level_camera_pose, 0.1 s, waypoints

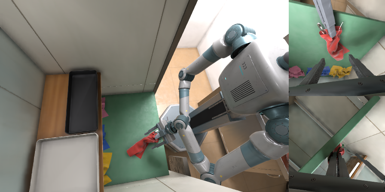R 200 1022 136, -86 8 -51, 24 -82 -52, 4. L 148 944 103, -55 79 -28, 46 0 -89, 85. Base. Camera 1850, 11 91 40, 99 -12 0
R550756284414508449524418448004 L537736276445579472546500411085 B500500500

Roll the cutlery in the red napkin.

R550756284414507449524418448002 L535741276447579470549500413085
